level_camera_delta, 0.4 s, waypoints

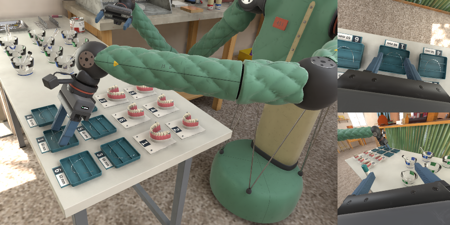R -217 303 1130, -17 21 -96, -98 -12 14, 110. L -242 429 537, -41 87 -28, -55 0 83, 59. Camera 451, 4 54 84, 100 -8 0

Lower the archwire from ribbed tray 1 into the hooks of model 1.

R500500500500500500500 L500502500
